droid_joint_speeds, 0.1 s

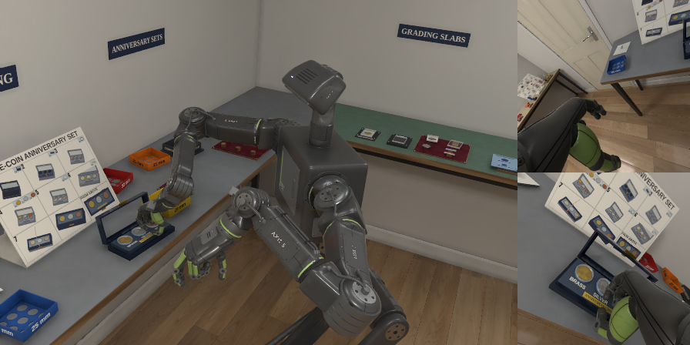R joints 91 31 -108 110 -126 96 -52, 482 -159 42, 1 0 -100, 70 -71 1, 6, tips 18 31 107, 18 60 107, 7 44 65, -10 42 57, -21 41 52. L joints 59 75 -37 137 71 -91 55, 382 281 202, -1 0 -100, -100 0 1, 77, tips 15 -1 125, 24 -93 125, 6 -93 125, -10 -40 66, -22 -39 60. Torso joints 415. Base. Camera 517 1209 944, -23 -86 -45, -97 23 6

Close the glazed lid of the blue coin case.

[0.16, -0.09, 0.17, 0.17, 0.25, 0.26, 0.09, 0.95, 0.000, 0.000, 0.000, 0.000, 0.000, 0.000, 0.000, -0.001, 0.014, 0.000, 0.000, 0.000, 0.000, -0.001, 0.016, 0.00, -0.01, 0.00, 0.00, 0.00, -0.01, 0.00, 0.21, 0.000, 0.000, 0.000, 0.000, 0.000, 0.000, 0.000, 0.000, 0.000, 0.000, 0.000, 0.000, 0.000, 0.000, 0.000, 0.000, 0.000, 0.000, 0.00]
